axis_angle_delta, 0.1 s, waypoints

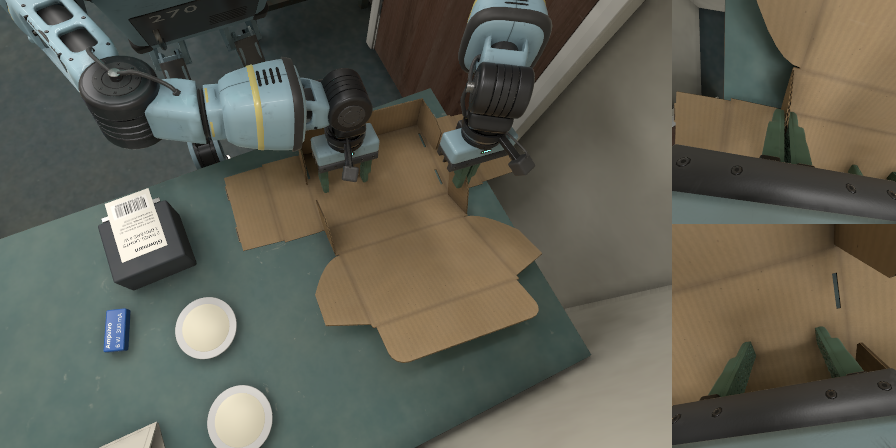R 526 134 16, 19 -2 -98, -11 -99 0, 70. L 634 317 79, 19 -2 -98, -10 -99 0, 3. Base. Camera 820 -53 738, -28 18 -94, 41 91 5

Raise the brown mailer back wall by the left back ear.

right position: 0.0 -0.1 -1.3; rotation: 0.75 0.61 -0.26 0.4
left position: -3.0 0.3 -0.6; rotation: 0.49 0.71 0.51 0.3; gripper: 0.4
base: 0.0 0.0 0.0
